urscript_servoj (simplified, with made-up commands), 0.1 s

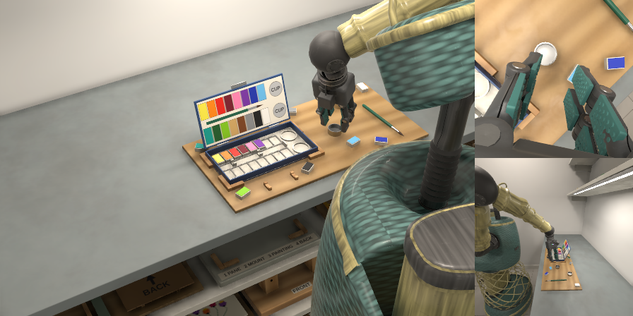R joints 138 23 51 126 -76 -69 -50, 591 -63 848, 25 -24 -94, -70 -72 0, 38. Torso joints 416. Camera -638 466 1827, 75 -18 -64, -23 -97 -1
servoj([2.4117, 0.4086, 0.8985, 2.1990, -1.3337, -1.1967, -0.8694])
rq_move(169)
set_torso([0.416])

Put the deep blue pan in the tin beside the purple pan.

servoj([2.4369, 0.5227, 0.8608, 2.2759, -1.4168, -1.1713, -1.0196])
rq_move(170)
set_torso([0.418])
